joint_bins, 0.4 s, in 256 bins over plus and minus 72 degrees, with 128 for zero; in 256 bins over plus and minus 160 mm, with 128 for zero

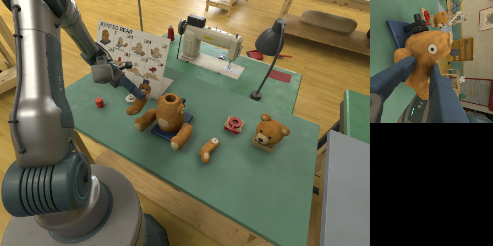R joints -18 42 104 -45 89 -87, 469 -37 1023, -33 -85 -41, -58 -16 80, 36. Torso joints 214. Base. Camera -94 -281 1551, 65 6 -75, 17 -98 6

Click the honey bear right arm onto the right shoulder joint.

127 129 128 127 130 128 76 128 128 128 128
